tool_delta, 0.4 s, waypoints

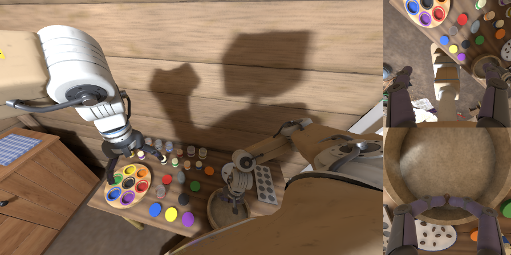R 182 694 223, 0 100 0, -97 0 23, 5, tips 0 -11 129, 0 10 130. L -165 352 205, 0 100 0, 85 0 53, 126, tips 0 75 146, 0 -74 147. Base. Head -32 42. Camera 743, 0 67 74, 100 0 0

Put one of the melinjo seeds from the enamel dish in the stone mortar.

R499499521500500500495t500504498i500494497 L500500500 B500500500
